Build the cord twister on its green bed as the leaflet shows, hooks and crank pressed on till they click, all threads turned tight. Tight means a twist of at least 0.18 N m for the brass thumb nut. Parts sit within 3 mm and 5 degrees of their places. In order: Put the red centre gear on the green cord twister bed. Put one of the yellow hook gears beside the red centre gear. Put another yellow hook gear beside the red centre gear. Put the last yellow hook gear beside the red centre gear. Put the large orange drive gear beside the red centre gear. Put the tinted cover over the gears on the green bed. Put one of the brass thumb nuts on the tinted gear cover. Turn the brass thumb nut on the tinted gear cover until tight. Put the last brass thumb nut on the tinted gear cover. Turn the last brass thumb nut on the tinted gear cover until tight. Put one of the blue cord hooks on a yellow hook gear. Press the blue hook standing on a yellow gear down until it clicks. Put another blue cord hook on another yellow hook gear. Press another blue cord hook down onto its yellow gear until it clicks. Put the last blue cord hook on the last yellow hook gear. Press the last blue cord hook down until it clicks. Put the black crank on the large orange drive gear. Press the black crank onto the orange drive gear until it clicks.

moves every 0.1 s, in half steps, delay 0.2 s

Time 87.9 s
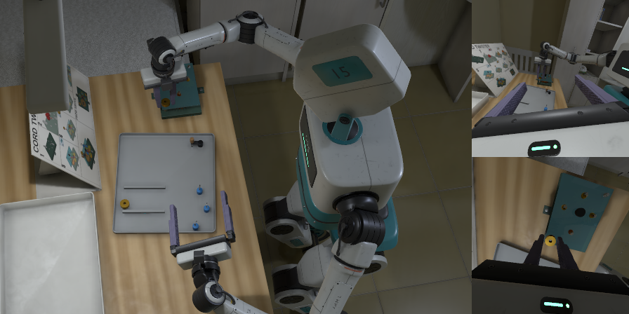C560 R469942551500600501592500540034e532891589 L498891443488510599593467515128e571918359

R500500500498390501500
R500500500500392500500
R499500498500392500500
R499498498500390500500
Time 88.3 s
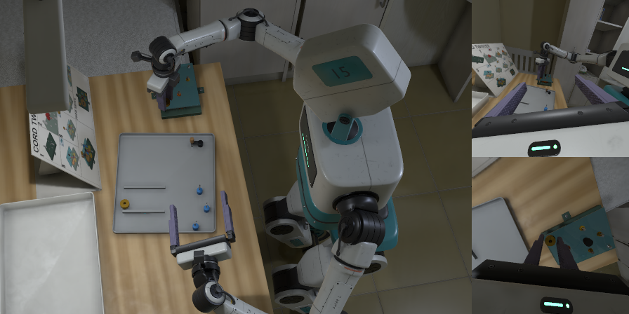C560 R469942551499600500532500595034e532889590 L498891443488510599593467515128e571918359

R500500500500390500500
R500500500500392500500
R501500502500392500500
R501500502500390500500
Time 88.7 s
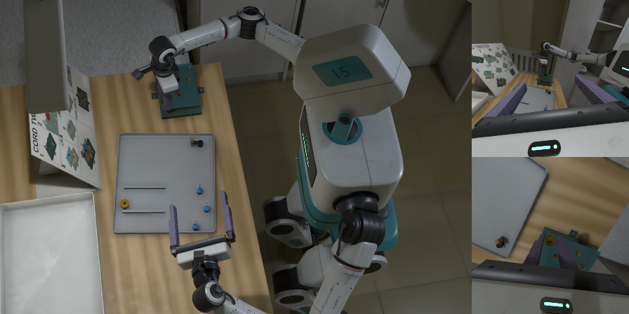C560 R468942551499600499451500587034e532888590 L498891443488510599593467515128e571918359

R500500500500390500500
R499500498500392500500
R500500500500392500500
R500500500500390500500
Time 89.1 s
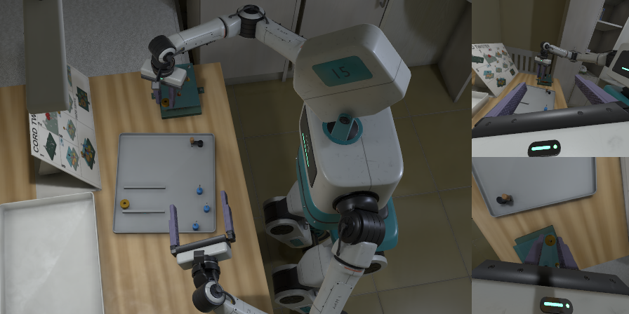C560 R469942551500600499403500522034e532887591 L498891443488510599593467515128e571918359

R500500500500390500500
R500500500500392500500
R500500500500392500500
R501500502500390500500
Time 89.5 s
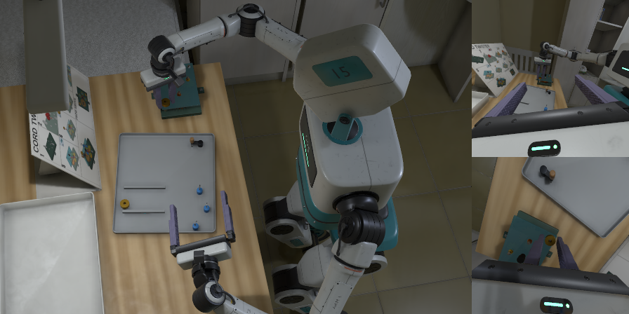C560 R469942551500600499418500443034e532885591 L498891443488510599593467515128e571918359

R501500502502390499500
R500500500500398500495
R499500498500430500500
R500500500501466502500
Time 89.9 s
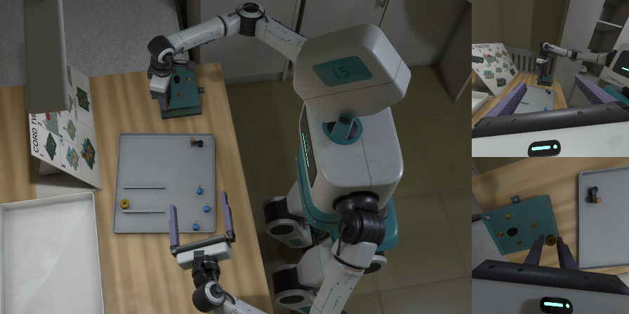C560 R469942552501600500488500401034e532884591 L498891443488510599593467515128e571918359

hold
R500500500500498500495
R500500500
hold
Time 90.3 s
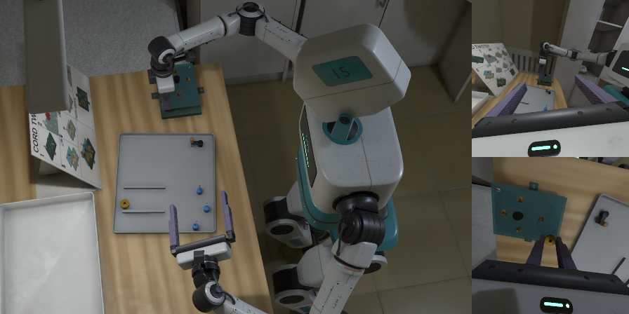C560 R469942551500600500522500402029e532884591 L498891443488510599593467515128e571918359

hold
R500500500500500500495
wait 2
R500500500500546500500
R500500500500594500500
R500500500500608500500
R500500500500608500500
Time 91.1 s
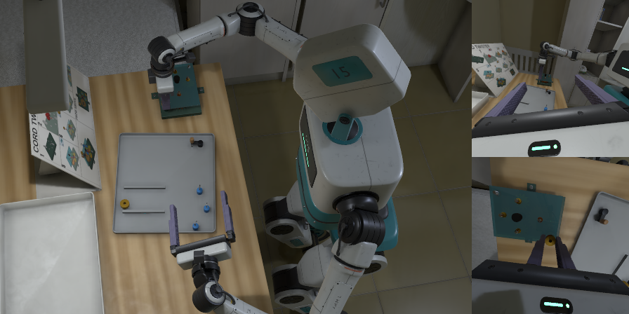C560 R469942551500600500508500400027e532884591 L498891443488510599593467515128e571918359

R500500500500610500500
R500500500500610500500
R500500500498608501500
R500500500498608501500
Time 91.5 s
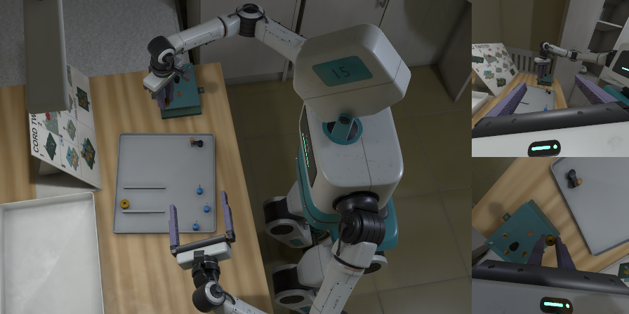C560 R469942551501600500431501427027e532885590 L498891443488510599593467515128e571918359

R500500500500610500500
R500500500500610500500
R500500500500610500500
R500500500500610500500
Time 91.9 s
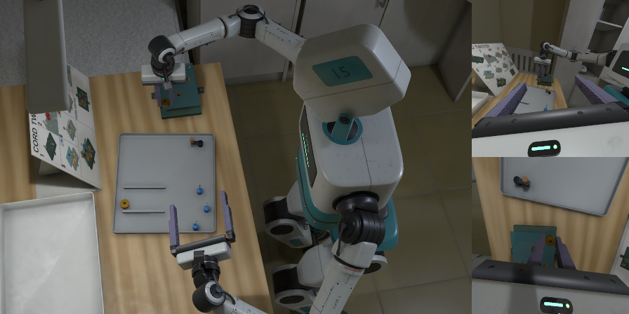C560 R469942551500600499400500502027e532887590 L498891443488510599593467515128e571918359

R500500500500608500500
R500500500500608500500
R500500500500610500500
R500500500500610500500
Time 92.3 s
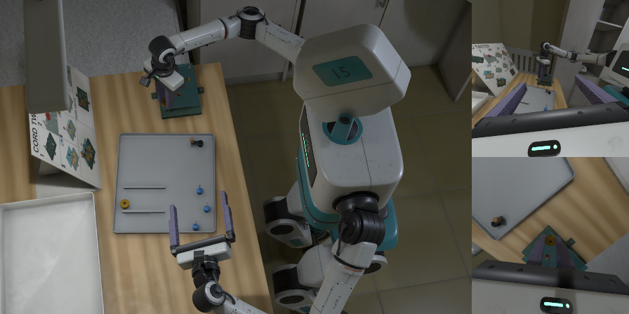C560 R469942551500600499434500576027e532888590 L498891443488510599593467515128e571918359

R498500501500608500500
R498500501500608500500
R500500500500610500500
R500500500500610500500e500500500
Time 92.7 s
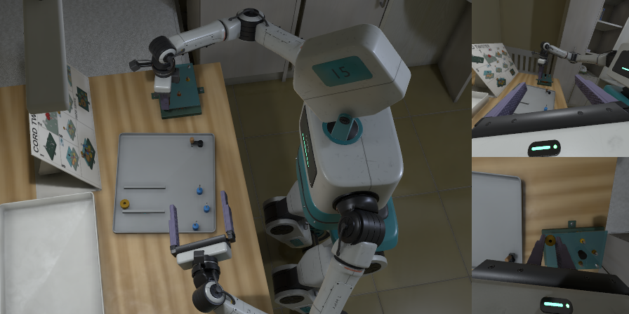C560 R469942551499600500512500599027e532890590 L498891443488510599593467515128e571918359

R500500500500608500500
R500500500500608500495
R500500500500610500500
R500500500500610500500
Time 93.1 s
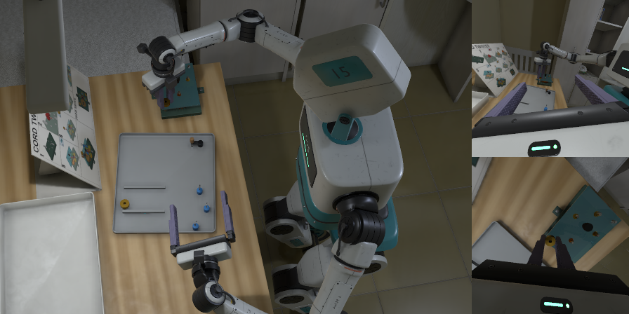C560 R469942552499600500582500558025e532891589 L498891443488510599593467515128e571918359

R499500498500610500500
R499500498500602500510
R499500498500570500509
R499500498500534500500
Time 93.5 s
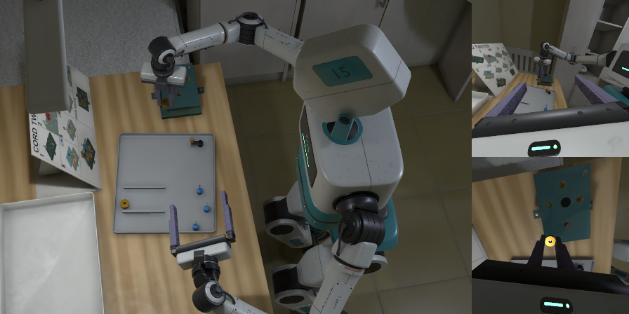C560 R469942552500600501597500478025e532893588 L498891443488510599593467515128e571918359

R499500498500512500500
hold
hold
hold
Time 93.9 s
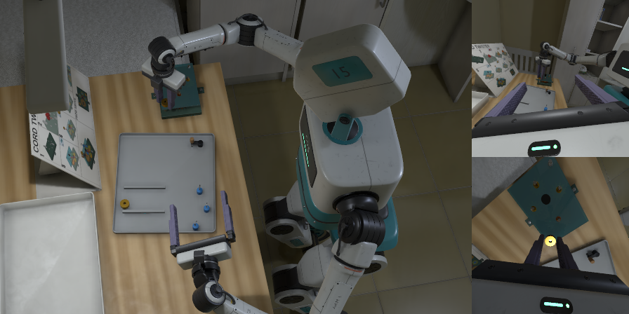C560 R469942551500600501584500446035e532893588 L498891443488510599593467515128e571918359

hold
hold
R500500500500454500500
R500500500500408500500
R498500501500392500500
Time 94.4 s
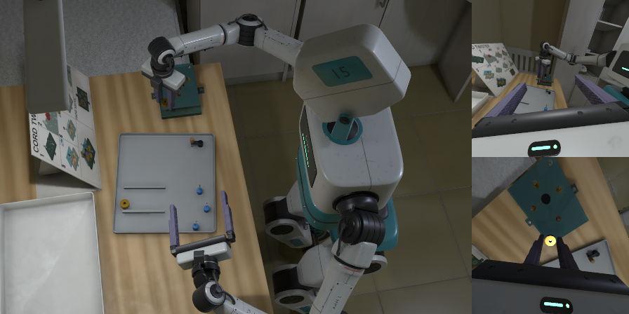C560 R469942551500600501587500450034e531893588 L498891443488510599593467515128e571918359

R500500500500390500500
R500500500500390500500
R500500500500392500500
R500500500500392500500
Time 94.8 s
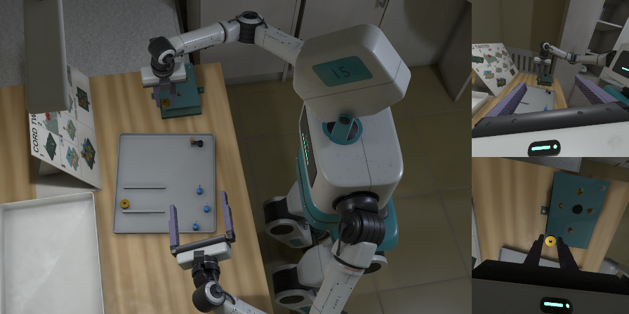C560 R469943551500600501595500530034e532891588 L498891443488510599593467515128e571918359

R500500500498390501500
R500500500498390501500
R500500500500392500500
R499500498500392500500
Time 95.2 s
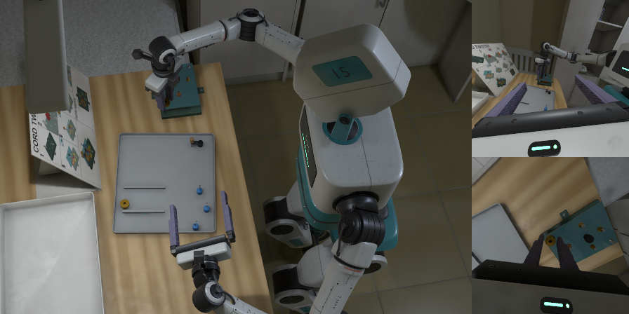C560 R469943552499600500542501591034e532890590 L498891443488510599593467515128e571918359

R500500500500390500500
R501500502500390500500
R500500500500392500500
R500500500500392500500
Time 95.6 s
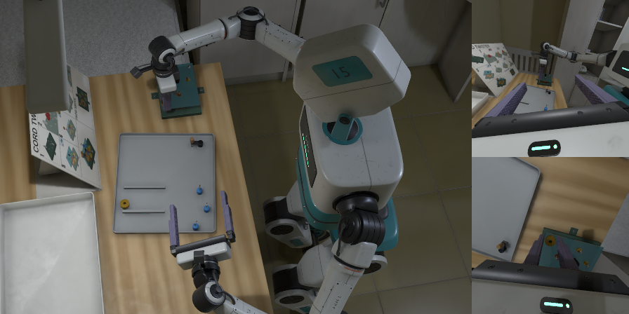C560 R469943551500600499461500592034e532888590 L498891443488510599593467515128e571918359

R500500500500390500500
R500500500500390500500
R500500500500392500500
R500500500500392500500
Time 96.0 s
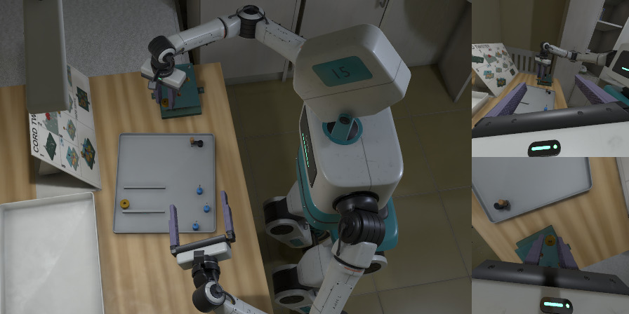C560 R469943551500600499405500532034e532887590 L498891443488510599593467515128e571918359

R500500500500390500500
R500500500500390500500
R500500500500392500500
R500500500500392500500
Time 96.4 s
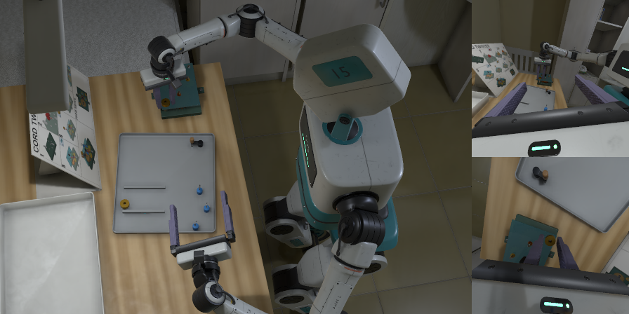C560 R469943551500600500413500451034e532886590 L498891443488510599593467515128e571918359

R501500502500390500500
R501500502500390500500
R500500500500398500495
R499500498500430500500
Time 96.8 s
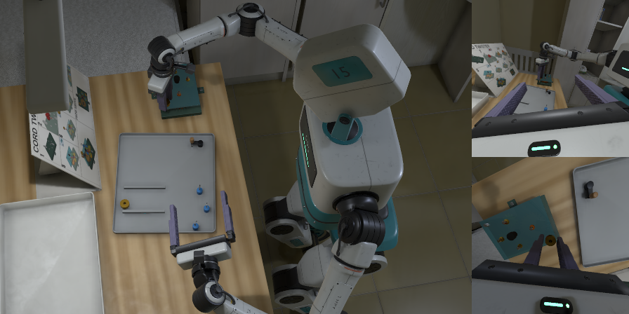C560 R469943552501600500477500403034e532885591 L498891443488510599593467515128e571918359

R499500498500466500500
R500500500
R500500500500498500495
hold
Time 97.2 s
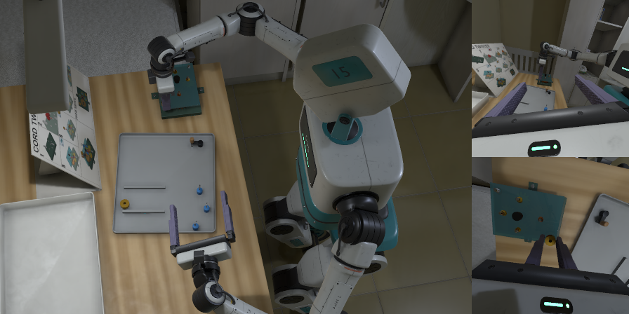C560 R469943551501600500521500402029e532884591 L498891443488510599593467515128e571918359

R500500500500500500495
hold
hold
R500500500500546500500
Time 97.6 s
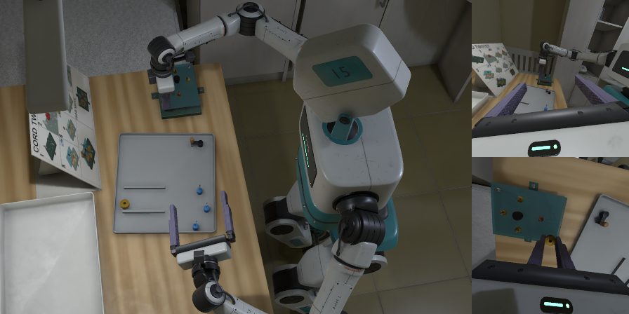C560 R469943551501600500522500402025e532884591 L498891443488510599593467515128e571918359

R500500500500594500500
R500500500500608500500
R500500500500608500500
R500500500500610500500
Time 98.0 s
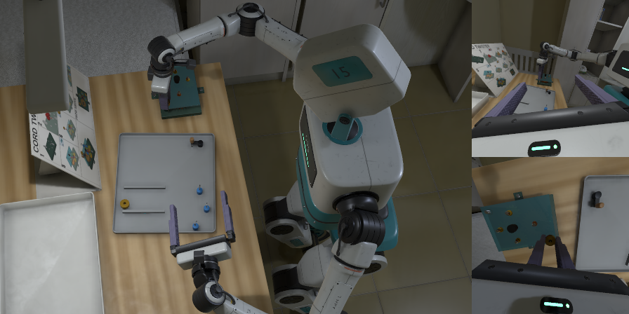C560 R469943551500600500477500403025e532885591 L498891443488510599593467515128e571918359

R500500500500610500500
R500500500500608500500
R500500500500608500500
R500500500500610500500
